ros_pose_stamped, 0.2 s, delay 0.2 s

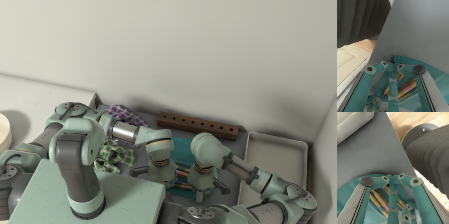R 351 -193 33, -7 0 -100, -48 88 3, 0, tips 0 -7 143, 5 1 141, -5 4 143. L 354 -66 22, -5 -6 -100, 51 85 -8, 0, tips 0 8 143, 5 -1 141, -5 -2 142. Camera -302 -239 1205, 63 15 -76, 24 -97 0
right_pose: {position: {x: 0.3509, y: -0.1930, z: 0.0330}, orientation: {x: 0.248, y: -0.968, z: -0.008, w: 0.036}}
right_gripper: {position: 0.0000}
right_thumb: {thumb_x: 0.0000, thumb_y: -0.0074, thumb_z: 0.1431}
right_index: {index_x: 0.0045, index_y: 0.0014, index_z: 0.1408}
right_middle: {middle_x: -0.0051, middle_y: 0.0045, middle_z: 0.1425}
left_pose: {position: {x: 0.3535, y: -0.0664, z: 0.0217}, orientation: {x: -0.268, y: -0.963, z: 0.035, w: 0.018}}
left_gripper: {position: 0.0000}
left_thumb: {thumb_x: 0.0000, thumb_y: 0.0079, thumb_z: 0.1426}
left_index: {index_x: 0.0052, index_y: -0.0011, index_z: 0.1413}
left_middle: {middle_x: -0.0050, middle_y: -0.0016, middle_z: 0.1417}

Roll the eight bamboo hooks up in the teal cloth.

right_pose: {position: {x: 0.3525, y: -0.1926, z: 0.0345}, orientation: {x: 0.251, y: -0.967, z: -0.009, w: 0.037}}
right_gripper: {position: 0.0162}
right_thumb: {thumb_x: 0.0000, thumb_y: 0.0104, thumb_z: 0.1317}
right_index: {index_x: -0.0164, index_y: -0.0095, index_z: 0.1248}
right_middle: {middle_x: 0.0168, middle_y: -0.0095, middle_z: 0.1234}
left_pose: {position: {x: 0.3557, y: -0.0658, z: 0.0296}, orientation: {x: -0.268, y: -0.962, z: 0.042, w: 0.014}}
left_gripper: {position: 0.0029}
left_thumb: {thumb_x: 0.0000, thumb_y: 0.0110, thumb_z: 0.1467}
left_index: {index_x: 0.0083, index_y: -0.0051, index_z: 0.1464}
left_middle: {middle_x: -0.0069, middle_y: -0.0045, middle_z: 0.1470}
